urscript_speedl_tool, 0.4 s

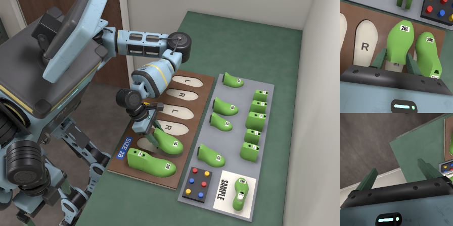R -300 801 394, 0 100 0, 47 0 88, 110. L -46 1035 803, 48 87 -14, -30 1 -95, 52. Base. Camera 1099, 0 74 67, 100 0 0

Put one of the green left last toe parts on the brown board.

speedl(in_tool([0.000, 0.000, 0.000, 0.00, 0.00, 0.00]), a=5) # right
rq_move(0) # right
speedl(in_tool([-0.013, 0.002, 0.019, 0.00, 0.00, 0.00]), a=5) # left
rq_move(163) # left
set_base([0.000, 0.000, 0.000])
